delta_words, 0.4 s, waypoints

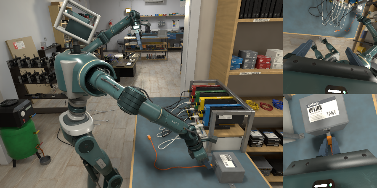R 291 640 655, 51 86 -2, -3 0 -100, 14. L -12 185 1269, 16 90 -41, -9 -40 -91, 110. Base. Camera 1514, -1 39 92, 100 3 0

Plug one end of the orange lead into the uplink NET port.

R right 10 close 14 L right 0 B500500500
